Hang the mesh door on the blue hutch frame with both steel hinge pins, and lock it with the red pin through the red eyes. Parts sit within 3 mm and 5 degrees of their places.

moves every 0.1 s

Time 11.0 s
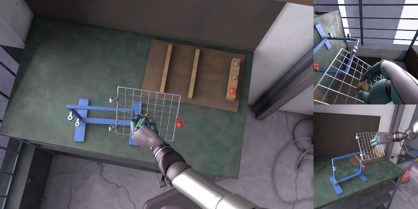C575 R487788310507556583404482521016t515531624i524562626m506561625r490543556l478542551e550687233

R464529481515508497500e477538595
R461535482515508495500e458554606
R457542484517507495500e435571606
R453548486519504495500e416585595
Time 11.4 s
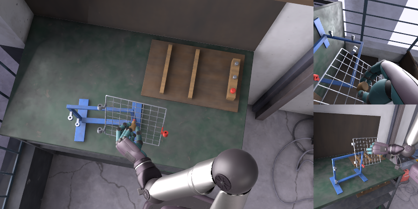C575 R475799306516541590405482526016t515531624i524562626m506560625r490543556l478542551e540701264

R450553488521501495500e406593575
R449555491522498495500e406594552
R450557493522495495500
R452558496521493496500
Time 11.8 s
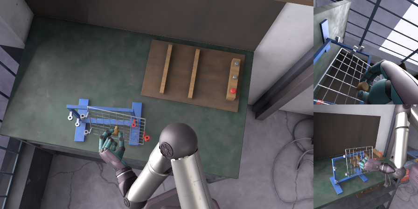C575 R458816304516519597404482519016t515531624i524562626m506560625r490543556l478542551e512730284

R457553498520491497500
R463546500517492498500
R474532500512493498500
R485518500507496499500
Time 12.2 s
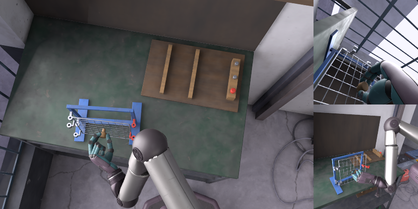C575 R446829305508501600402482508016t515531624i524562626m506560625r490543556l478542551e493751284

hold
hold
Ri498491497
hold
